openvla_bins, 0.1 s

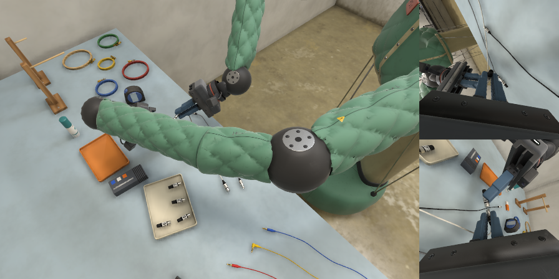R -95 -86 802, -84 43 33, -54 -64 -55, 9. L -129 -53 781, 77 7 63, -63 14 76, 10. Camera 1527, -3 -54 -84

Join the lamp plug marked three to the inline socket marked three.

128 129 127 128 129 128 0 128 128 128 128 128 128 0
